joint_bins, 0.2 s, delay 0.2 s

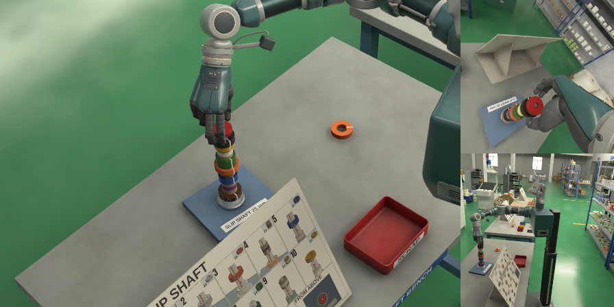R joints 88 26 -90 77 119 -68 -59, 557 34 260, 0 -1 -100, -23 97 -1, 54, tips 15 12 125, 24 81 125, 7 81 125, -10 41 64, -22 40 58. Torso joints 753. Base. Camera -86 976 1396, 38 -57 -73, -87 -48 -8

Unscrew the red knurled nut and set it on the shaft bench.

194 116 37 150 144 200 197 144 128 128 128 128 128 128 128 128 128 128 127 129 128 128 128 128 128 128 128
